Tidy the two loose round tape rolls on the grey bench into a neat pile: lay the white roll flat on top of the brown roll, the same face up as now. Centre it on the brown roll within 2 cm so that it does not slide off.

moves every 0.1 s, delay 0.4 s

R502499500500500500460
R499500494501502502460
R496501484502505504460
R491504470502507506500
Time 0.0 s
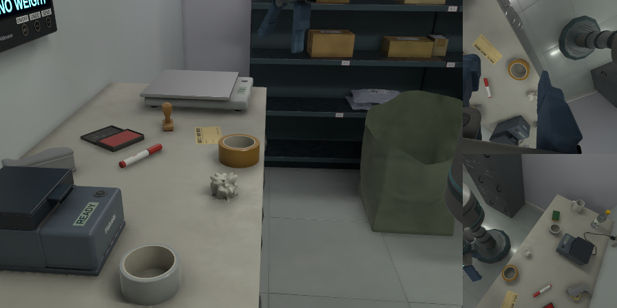C525 R540554499501600500567499425090e608432464

R486506459502507508500
R482509451501507510500
R480509448500508511500
R480509447499509512465
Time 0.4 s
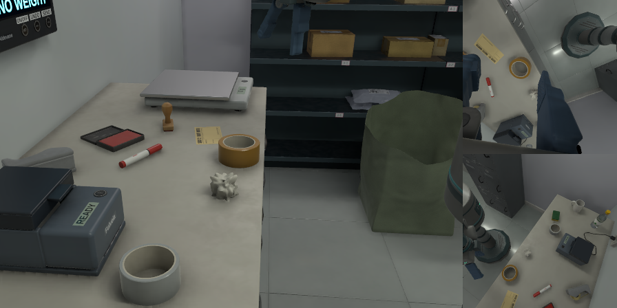C525 R538554495497600502563503422090e609432462

R480509447497510513500
R480510446495511513500
R480511446494512513500
R480511446493511513500
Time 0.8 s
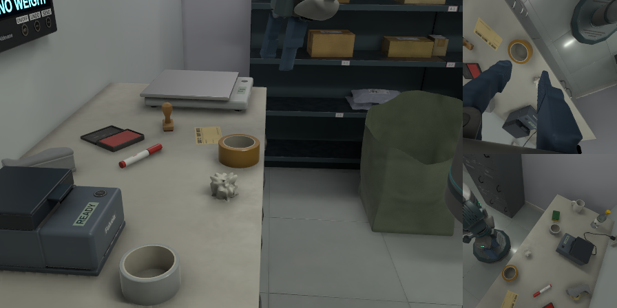C525 R529559472482598505551514415039e608430451

R479511447492510513500
R479511447491510512500
R479512446490509511500
R479512445490507510500
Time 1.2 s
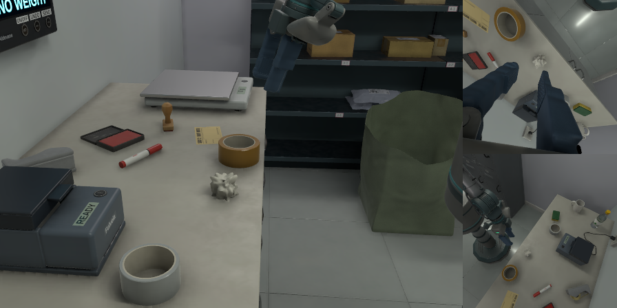C525 R521564452468595504535516408039e606430445

R479513445490505508500
R479514445492502506500
R479515445495498504500
R478517446497495503500
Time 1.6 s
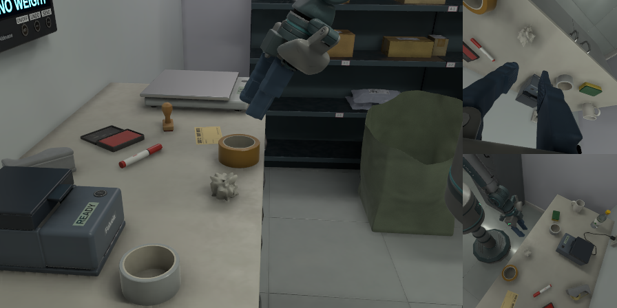C525 R511569430453588498521508403039e600434436

R478518447498493501500
R478520449499492501500
R478521450500492501500
R477524453500493501500
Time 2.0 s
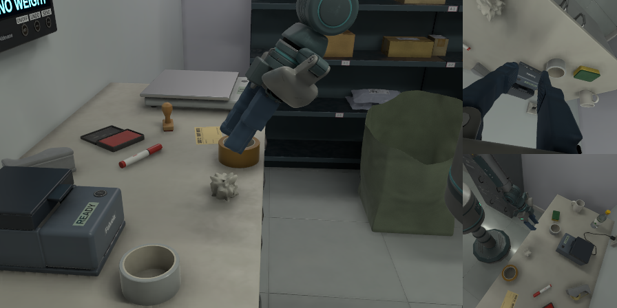C525 R501577406447584489520500402039e589444424

R475526455500494500500
R476527462500496500500
R479527470500497501500
R484523481500498501500
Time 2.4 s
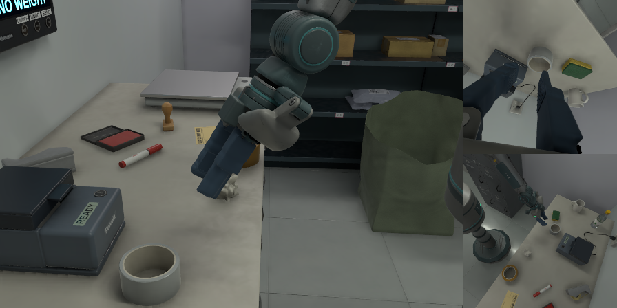C525 R491586386448584484530500405039e581456414

R488517490
R493509496
R498503499
hold
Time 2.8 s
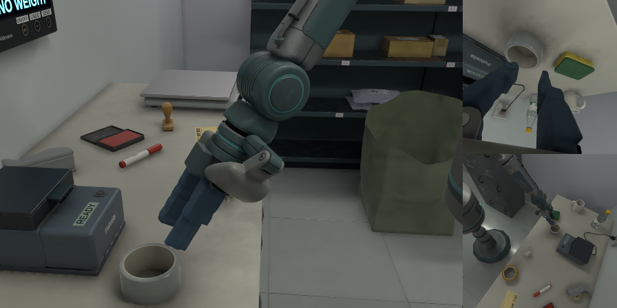C525 R482597373449584481534500406039e575467408

hold
hold
hold
hold
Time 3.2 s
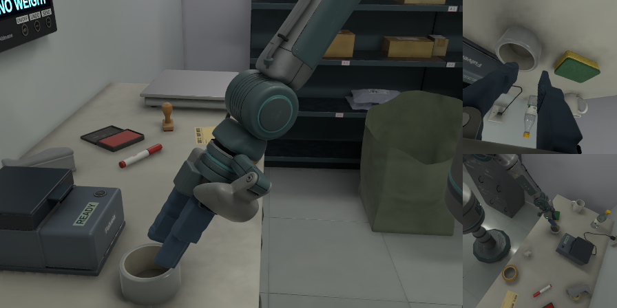C525 R479601372449584481535500406039e572474406

R502497501
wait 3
R500507498
R497515496500499500500
R494523495
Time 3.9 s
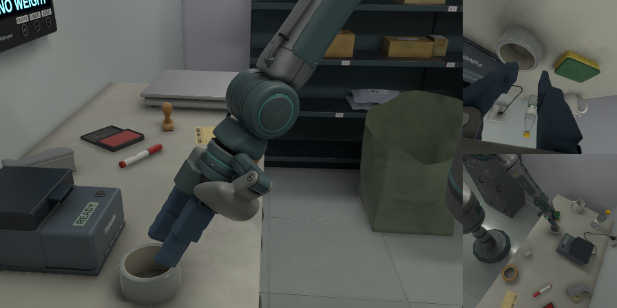C525 R479600372449584481535500406039e572473406

R492524496
R493523498
R494518501
R495512504499501501500
